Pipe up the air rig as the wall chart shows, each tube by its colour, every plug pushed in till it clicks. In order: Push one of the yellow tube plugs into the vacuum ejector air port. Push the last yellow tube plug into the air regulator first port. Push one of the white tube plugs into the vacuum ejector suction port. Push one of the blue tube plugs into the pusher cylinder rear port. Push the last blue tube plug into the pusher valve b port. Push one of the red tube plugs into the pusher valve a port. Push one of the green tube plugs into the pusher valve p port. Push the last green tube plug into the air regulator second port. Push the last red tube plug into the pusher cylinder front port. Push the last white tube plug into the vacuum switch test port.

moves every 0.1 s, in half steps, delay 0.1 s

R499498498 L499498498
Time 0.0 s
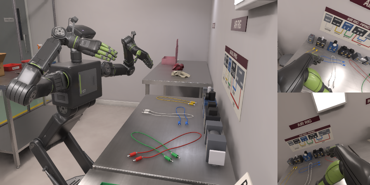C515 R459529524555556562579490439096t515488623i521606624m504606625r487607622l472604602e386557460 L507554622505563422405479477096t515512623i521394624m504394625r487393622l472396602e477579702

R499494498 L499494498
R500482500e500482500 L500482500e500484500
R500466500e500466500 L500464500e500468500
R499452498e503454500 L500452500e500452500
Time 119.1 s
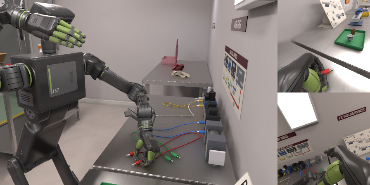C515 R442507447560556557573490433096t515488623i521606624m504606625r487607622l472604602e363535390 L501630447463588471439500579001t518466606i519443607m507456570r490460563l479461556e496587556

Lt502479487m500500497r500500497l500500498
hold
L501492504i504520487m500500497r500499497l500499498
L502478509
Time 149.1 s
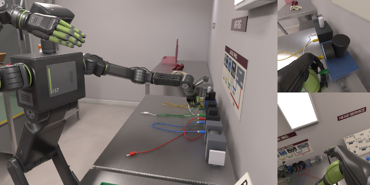C515 R441507447560556557573490433096t515488623i521606624m504606625r487607622l472604602e363535390 L591617572538590477483482403001t515464605i519442608m507455563r490457555l478458551e499569588

L511498491
L508498493
L502496496
L497496497
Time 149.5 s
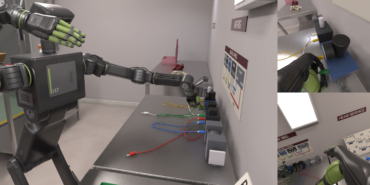C515 R441507447560556557573490433096t515488623i521606624m504606625r487607622l472604602e363535390 L591617572538589477483482403001t515464605i519442608m507455563r490457555l478458551e499569588

L496498501
L496498501
hold
hold
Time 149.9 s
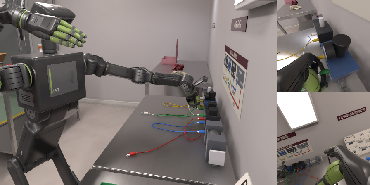C515 R442507447560556557573490433096t515488623i521606624m504606625r487607622l472604602e363535390 L591617572538589477482482403001t516464606i519443608m507455563r490457555l478458551e498569589

hold
Lt503484491i503516490
Lt501494497i501506497
Lt500501500i500499500
Lt500503500i500497500
Lt500505500i500496500
L496494501t501508500i499491499m500501505r500502504l500501504
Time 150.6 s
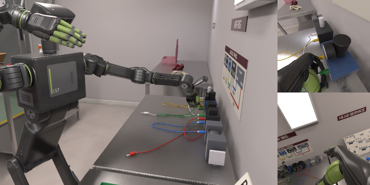C515 R442507447560556557573490433096t515488623i521606624m504606625r487607622l472604602e363535390 L591617572538589476482482403005t516467606i519440608m507455563r490457555l478458551e498569590

L493482504t501505501i498491500m500502507l500501503
L488468508t501502500i498493499m500502508r500502506l501502506
L477454510i499497500m500500506l500501503
L462444511i500501500l500500503
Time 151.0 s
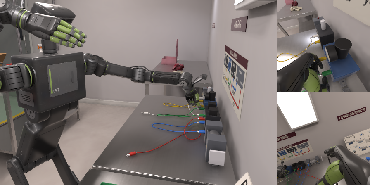C515 R442507447560556557573490433096t515488623i521606624m504606625r487607622l472604602e363535390 L589613573538589477482482403014t517473606i517431607m507457571r490459561l478460556e498568592

L448442513i500503500m500499502r500500502l500500502
L441446514i500503500r500500502e477470554
L442454513r500500502e478470548
L451466510501500502500r500500502l501500501
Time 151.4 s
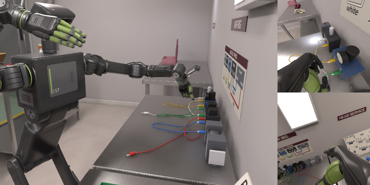C515 R442507447560556557573490433096t515488623i521606624m504606625r487607622l472604602e363535390 L579601575539589477482482403014t517473606i517433607m507456573r490459564l478461558e493564602

L470482505m500500501
hold
hold
Lt501500500
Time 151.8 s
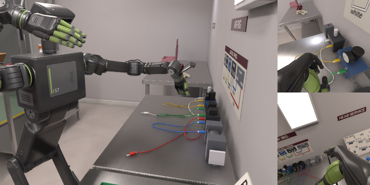C515 R442507447560556557573490433096t515488623i521606624m504606625r487607622l472604602e363535390 L574598576538590477483483403013t517473606i517434607m507456574r490459566l479461559e490561607

B500499500
B503491500
B509478501
B515464501
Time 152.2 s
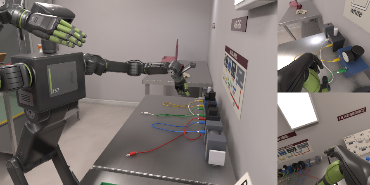C515 R442506446560556557573489433096t515488623i521606624m504606625r487607622l472604602e363535388 L573599575538590476483482403013t518473606i517434607m507456574r490459566l479461559e490561606

B518454501
B519451501
B517456502
B513467502
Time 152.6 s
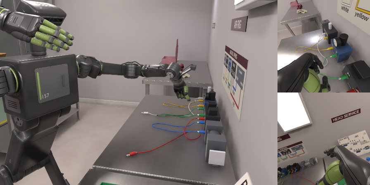C515 R437507422560555558573490433096t515488623i521606624m504606625r487607622l472604602e358536369 L569597552538590478483483403013t518473606i517434607m507456574r490459566l479461559e486561587

B507481501
hold
hold
hold
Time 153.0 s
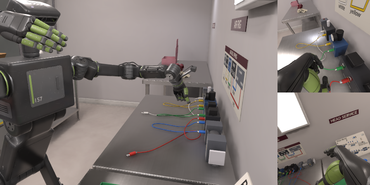C515 R436507417560556558574490433096t515488623i521606624m504606625r487607622l472604602e359534359 L567598547538590477483483403013t518473606i517434607m507456574r490459566l479461559e483561578

hold
hold
hold
hold
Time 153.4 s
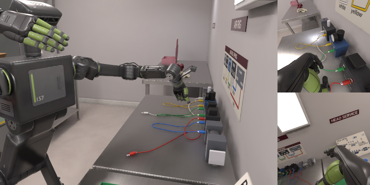C515 R437507417560556557574490433096t515488623i521606624m504606625r487607622l472604602e358535359 L568598547538590477483483403013t518473606i517434607m507456574r490459566l479461559e484561578

hold
hold
hold
L483498483
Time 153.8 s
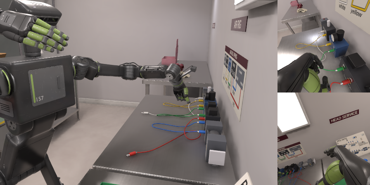C515 R436507417560556557574490433096t515488623i521606624m504606625r487607622l472604602e358535359 L568598547538590477483482403013t518473606i517434607m507456574r490459566l479461559e484561578

L467498462500502500500
L456500451502518499500
L453500448503534497500
L450500448503546497500
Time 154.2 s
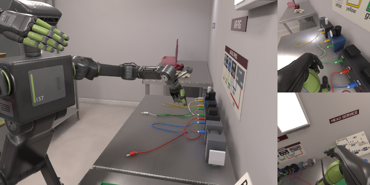C515 R437507417560556558574490433096t515488623i521606624m504606625r487607622l472604602e358535359 L561599539537590475474483405013t518473606i517434607m507456574r490459566l479461559e483561579

L449500446503552497500
L450502445502554496500
L454502447500552497500
L457502450500552497500
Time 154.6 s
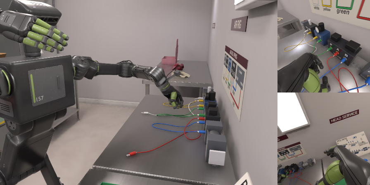C515 R436507417560556557574490433096t515488623i521606624m504606625r487607622l472604602e358535359 L550600527527589464440486421013t518473606i517434607m507456574r490459566l479461559e478559585

L457502453502554496500
L457502453502554496500
L457502453499552496500
L460504453499554496500
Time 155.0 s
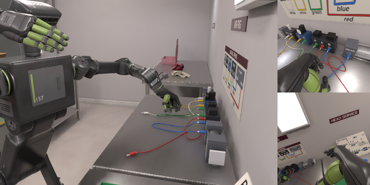C515 R436507417560556557574490433096t515488623i521606624m504606625r487607622l472604602e358535359 L541601516513590458414489451013t518473606i517434607m507456574r490459566l479461559e475555589

L460504453499554496500
L461504454499552496500
L460504453499552496500
L460504453498554494500
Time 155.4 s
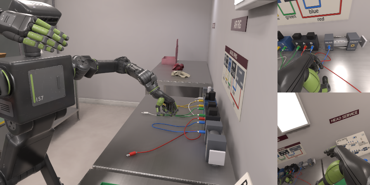C515 R436507417560556557574490433096t515488623i521606624m504606625r487607622l472604602e358535359 L532603505498589455401492488013t518473606i517434607m507456574r490459566l479461559e473553591

L460506453496554495500
L460506453497552497500
L458506451497552497500
L458508451496554495500
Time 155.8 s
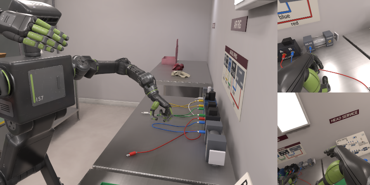C515 R436507417560556557574490433096t515488623i521606624m504606625r487607622l472604602e358535359 L523604495482589458404494528013t518473606i517434607m507456574r490459566l479461559e473555590

L457510450496554495500e520518477
L454512447496554495500
L454514447495552497500
L452518447496552498500
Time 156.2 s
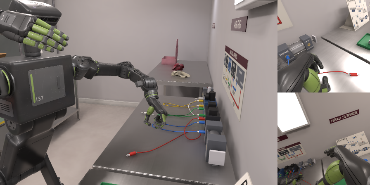C515 R436507417560556557574490433096t515488623i521606624m504606625r487607622l472604602e358535359 L514608483469589466423498564013t518473606i517434607m507456574r490459566l479461559e478560585

L454520450497546497500
L458524454497532497500
L462528459497520500500
L471530472
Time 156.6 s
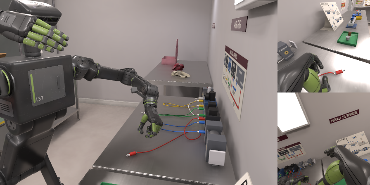C515 R437507417560556557574490433096t515488623i521606624m504606625r487607622l472604602e358535359 L504613473461588474445500583013t518473606i517434607m507456574r490459566l479461559e483568577

L480528483
L489516493
hold
hold
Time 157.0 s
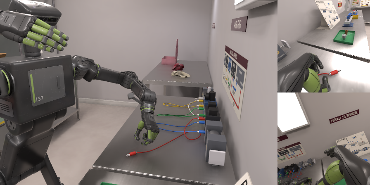C515 R436507417560556557574490433096t515488623i521606624m504606625r487607622l472604602e358535359 L501618469460588475447500585013t518473606i517434607m507456574r490459566l479461559e483572573

L487510490
L473526481
L468538478502498499500
L473542478
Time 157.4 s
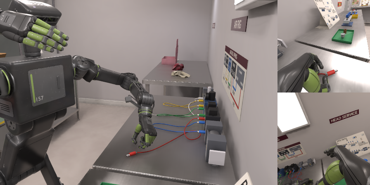C515 R436507417560556557574490433096t515488623i521606624m504606625r487607622l472604602e358535359 L497622467460588475447500585013t518473606i517434607m507456574r490459566l479461559e483574572

L479538484
L489528493
L494514500
hold
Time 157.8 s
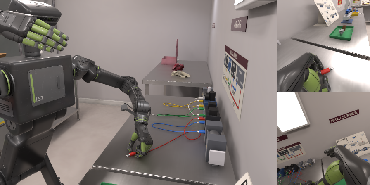C515 R436507417560556557574490433096t515488623i521606624m504606625r487607622l472604602e358535359 L494629463461588475446500584013t518473606i517434607m507456574r490459566l479461559e483579569

Lt499500501
L498504501i500500501m499500500l500501501
Lt499496501i500504501
hold
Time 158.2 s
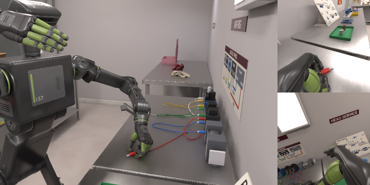C515 R436507417560556557574490433096t515488623i521606624m504606625r487607622l472604602e358535359 L494629464461589475446500584013t518472606i517434607m506456574r490459566l479461560e483579569

Lt500496500i501505500
Li501505500
R498498501 Lt499498500i500505500
Lt499498500i500505500
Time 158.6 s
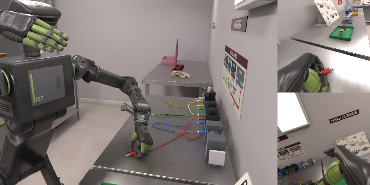C515 R436507417560556557574490433096t515488623i521606624m504606625r487607622l472604602e358535359 L494629463461589475446500584005t518468606i518440608m506456574r490459566l479462560e483579569

Lt499497500i500505500
Lt500498499i501503499l500499499
Lt501489495i502511494m501500497r500500498l501499498
Lt502481490i504518489r500500497l501500497
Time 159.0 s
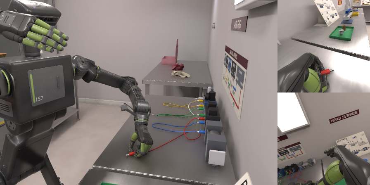C515 R436507417560556558574490433096t515488623i521606624m504606625r487607622l472604602e358535359 L494629463461589475446500584003t518467606i519442607m506456574r490459566l478461559e483579569

Lt502480489i504519488m500500497r500500497l501500497
Lt502479488m500500497r500500497
Li504519488m500500497r500500497l501500497
Lm500500497r500500497
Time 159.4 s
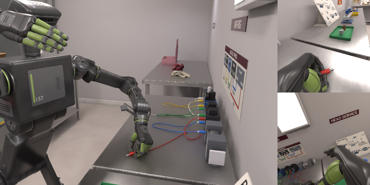C515 R436507417560556558574490433096t515488623i521606624m504606625r487607622l472604602e358535359 L494629463461589475446500584001t519466606i519443607m506456569r490460562l479461556e483579569

Lm500500497r500500497l500500498
L497502503m500500497r500499497l500500498
L498488504
L501472504501498502500t502479487i504520487m500500497r500499498l500499498
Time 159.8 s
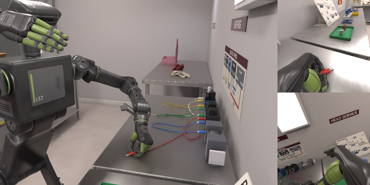C515 R436507417560556557574490433096t515488623i521606624m504606625r487607622l472604602e358535359 L494629463461589475446500584001t519465606i519443608m507456566r490459558l479461553e483579569

L507460502501486502500t502481488i504518488m500499498
L513460502505472503500t501485491i503515491m500499498r500499498
L520460504507460505500t500489494i502511494m500499498l500499499
L527462503507454508500r499499499
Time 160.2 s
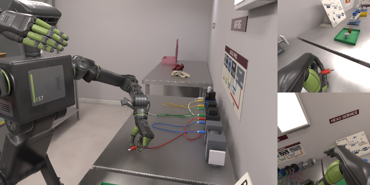C515 R436507417560556558574490433096t515488623i521606624m504606625r487607622l472604602e358535359 L496622464463589472434497575002t518466606i518443608m507455563r490458556l479460551e483576570

L531468502507454508500t501487493i503513493r499498499l500499499
L534474503507454508500t501484491i503515491m500500501l500499500
L534480503505454509500t501485492i503514492r500499500e510500484
L534484503505454509500t501489494i502511494e510504481
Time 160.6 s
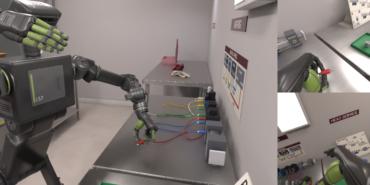C515 R436507417560556557574490433096t515488623i521606624m504606625r487607622l472604602e358535359 L504615464470588464413490548002t518466606i519443608m507455562r490457555l478458551e484576569

L534488503505454509500t501490495i502510495e510508475
L535490501502452509500e511510472
L535492501501452510500
L533494501501454510500
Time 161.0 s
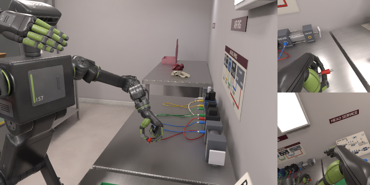C515 R436507417560556557574490433096t515488623i521606624m504606625r487607622l472604602e358535359 L512613464478587456403483515002t518466606i519443608m507455563r490456555l478458551e486577565

L533496501501454510500
L535496501501454510500
L535498501501454510500
L533498501498454510500
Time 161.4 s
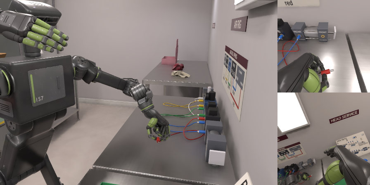C515 R436507417560556557574490433096t515488623i521606624m504606625r487607622l472604602e358535359 L520612464488586450405475480002t518466606i519443608m507455563r490456555l478458551e488580558

L533500501497454508500
L533500501497456508500
L534502500497454508500e509504461
L534502500495454510500
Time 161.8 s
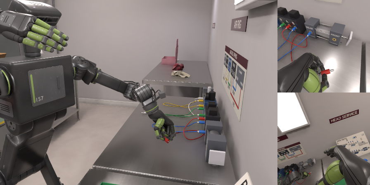C515 R436507417560556557574490433096t515488623i521606624m504606625r487607622l472604602e358535359 L528613463500584446419468451002t518466606i519443608m507455563r490456555l478458551e489583550

L536502498494454508500
L536504498494454508500
L536504498492454507500
L537504497494454505500
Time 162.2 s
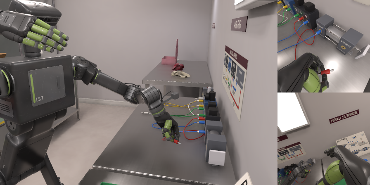C515 R436507417560556557574490433096t515488623i521606624m504606625r487607622l472604602e358535359 L537614463515582444443461428002t518466606i519443608m507455563r490456555l478458551e491584541

L539506496493454504500
L540508495493456504500
L540510495493462504500
L539508493494470502500
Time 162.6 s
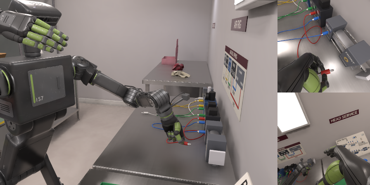C515 R436507417560556557574490433096t515488623i521606624m504606625r487607622l472604602e358535359 L546616462531579448471455415002t518466606i519443608m507455563r490456555l478458551e491585531

L537506494497484500500e507486471
L534506494499494498500
L520502499t502488494i502511494
L504500502t502489495i501510494
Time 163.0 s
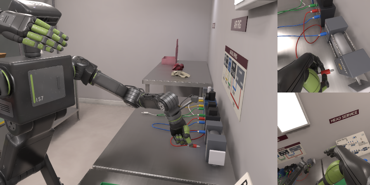C515 R436507417560556557574490433096t515488623i521606624m504606625r487607622l472604602e358535359 L555618460536578449480453414002t518466606i519443608m507455563r490456555l478458551e492583524

hold
hold
hold
hold
L507498499
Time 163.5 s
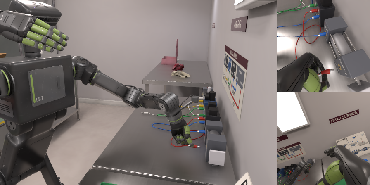C515 R436507417560556557574490433096t515488623i521606624m504606625r487607622l472604602e358535359 L555617460536578449480453414002t518466607i518443608m507455563r490456555l478458551e492583524

L514498498500498503500
L516496497
L516496497
L514496498
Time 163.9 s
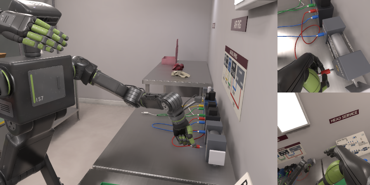C515 R436507417560556557574490433096t515488623i521606624m504606625r487607622l472604602e358535359 L557617460536579450482453414002t518466607i518443608m507455563r490456555l478458551e492582522

L510496499
L507498499
L507498499
L510498499
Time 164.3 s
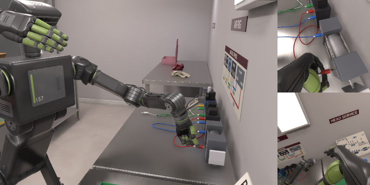C515 R436507417560556558574490433096t515488623i521606624m504606625r487607622l472604602e358535359 L560617459536579450482453414002t518466607i518443608m507455563r490456555l478458551e493580520

L510498497
L513496497t501488494i502511494
L516496494t502486493i503513493
L516496494500500500500t502484491i503514491
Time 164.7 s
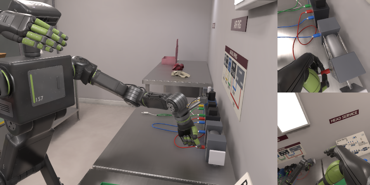C515 R436507417560556557574490433096t515488623i521606624m504606625r487607622l472604602e358535359 L562617459536579450482453413002t518466606i518443608m507455563r490456555l478458551e493579518

L518496493t503483490i503516490
L519496492t504481489i504518488
L519494492t505480488i505521486
L513494491i504521486
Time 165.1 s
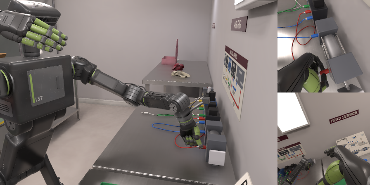C515 R436507417560556557574490433096t515488623i521606624m504606625r487607622l472604602e358535359 L564617458535579450482454413001t517465605i519442608m507455563r490456555l478458551e493578515

L511494491t504480488
L512496492
L510498494
L506498498
L500496500
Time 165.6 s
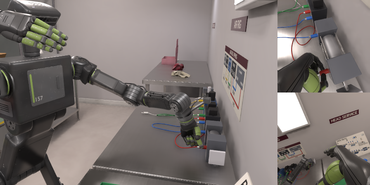C515 R436507417560556557574490433096t515488623i521606624m504606625r487607622l472604602e358535359 L564617458536579451482454413001t516464605i518442608m507455563r490456555l478458551e493577515

L497496503
L495498504
hold
hold
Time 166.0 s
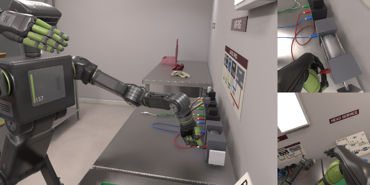C515 R437507416560556558574490433096t515488623i521606624m504606625r487607622l472604602e358535359 L564617458536579450482453413001t517465605i518443608m507455563r490456555l478458551e493578516

Lt502483490i503517489m500500499
Lt501488494i502513493r500500499l500500499
Lt501491496i502511495
Lt501489494i500513492
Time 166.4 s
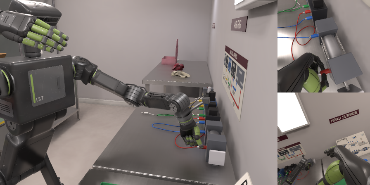C515 R436507417560556558574490433096t515488623i521606624m504606625r487607622l472604602e358535359 L564618458535579450482454413001t518465606i521442609m507455562r490457555l478458551e493579517

Lt500491496i497511493
L500498500500500500500t501497499i501503499
Lt501501500i504499501
Lt501503500i504497500
